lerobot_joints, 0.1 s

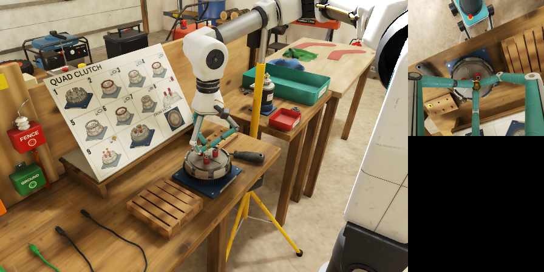R joints 96 48 -110 109 -93 74 -153, 441 -158 87, 0 -1 -100, 82 57 0, 15, tips 0 -12 166, 14 7 167, -13 7 167. Torso joints 432. Base. Camera 59 414 591, 48 -69 -54, -82 -57 0
{"j1.pos": 95.6, "j2.pos": 47.8, "j3.pos": -110.2, "j4.pos": 109.4, "j5.pos": -92.9, "j6.pos": 73.8, "j7.pos": -153.3, "grip.pos": 9, "thumb_x.pos": 0.0, "thumb_y.pos": -11.7, "thumb_z.pos": 165.6, "index_x.pos": 13.8, "index_y.pos": 7.5, "index_z.pos": 166.6, "middle_x.pos": -12.8, "middle_y.pos": 6.5, "middle_z.pos": 166.7, "t1.pos": 432.1, "forward.pos": 0.0, "left.pos": 0.0, "turn_left.pos": 0.0}

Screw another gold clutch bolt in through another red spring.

{"j1.pos": 94.3, "j2.pos": 46.6, "j3.pos": -111.2, "j4.pos": 108.9, "j5.pos": -93.8, "j6.pos": 72.0, "j7.pos": -159.2, "grip.pos": 0, "thumb_x.pos": 0.0, "thumb_y.pos": -6.1, "thumb_z.pos": 162.8, "index_x.pos": 4.5, "index_y.pos": 2.9, "index_z.pos": 161.8, "middle_x.pos": -3.6, "middle_y.pos": 2.0, "middle_z.pos": 162.0, "t1.pos": 431.9, "forward.pos": 0.1, "left.pos": -0.1, "turn_left.pos": 0.0}
